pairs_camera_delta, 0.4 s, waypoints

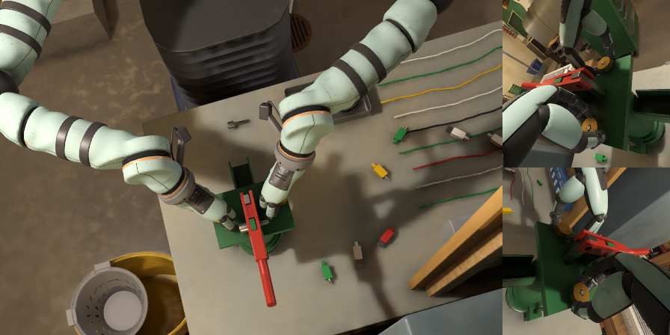R -60 84 1127, 9 31 95, 82 52 -24, 21, tips 9 23 104, 21 57 106, 5 57 105. L 47 53 1128, 10 30 95, 47 -86 22, 20, tips 17 -23 104, 20 -54 105, 5 -56 105. Base. Camera 1303, -9 -31 -94

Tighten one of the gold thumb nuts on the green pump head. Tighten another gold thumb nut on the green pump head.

R: position x=+2 y=+0 z=+1 rotation rx=+4.8 ry=+15.9 rz=+48.8 grip=-14 thumb thumb_x=+5 thumb_y=+1 thumb_z=+0 index index_x=-1 index_y=-1 index_z=+0 middle middle_x=+0 middle_y=-1 middle_z=+0 | L: position x=+3 y=+2 z=-1 rotation rx=+4.8 ry=+15.3 rz=+48.5 grip=-1 thumb thumb_x=-4 thumb_y=+0 thumb_z=+0 index index_x=+1 index_y=+1 index_z=+0 middle middle_x=+0 middle_y=+2 middle_z=-1 | base forward=+0 left=+0 turn_left=+0.0
